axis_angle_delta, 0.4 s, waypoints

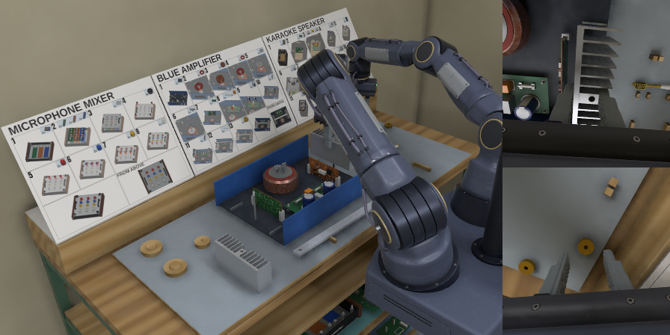R 656 -414 912, 0 0 -100, 87 49 0, 42. L 515 -118 976, 0 0 -100, -1 -100 0, 29. Base. Camera -377 949 1730, 65 -55 -51, -67 -74 -6

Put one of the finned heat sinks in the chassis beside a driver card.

right position: 0.0 0.1 0.0; rotation: -0.36 -0.89 0.26 0.4
left position: 0.0 0.0 -4.0; rotation: -1.00 0.09 0.02 0.2; gripper: 0.0
base: 0.0 0.0 0.0
